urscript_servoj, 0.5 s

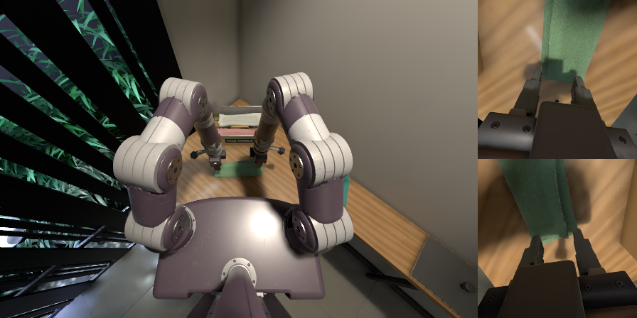R joints -16 43 28 101 -2 5 -75, 398 -93 871, 4 1 -100, 100 4 4, 46. L joints -15 34 43 95 -1 6 -72, 382 104 871, 3 -1 -100, -100 -4 -3, 46. Torso joints 801. Base. Head 0 63. Camera 7 0 1657, 45 0 -89, 0 -100 0
servoj([-0.2795, 0.7555, 0.4862, 1.7707, -0.0312, 0.0869, -1.3044]) # right
rq_move(131) # right
servoj([-0.2593, 0.5986, 0.7425, 1.6639, -0.0101, 0.0999, -1.2580]) # left
rq_move(131) # left
set_torso([0.801])
set_base([0.000, 0.000, 0.0000])
set_head([0.0025, 1.0985])

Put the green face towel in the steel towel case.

servoj([-0.3217, 0.6734, 0.6161, 1.9161, 0.0253, -0.2091, -1.3172]) # right
rq_move(123) # right
servoj([-0.3050, 0.5068, 0.8791, 1.7998, 0.0235, -0.1852, -1.2456]) # left
rq_move(123) # left
set_torso([0.798])
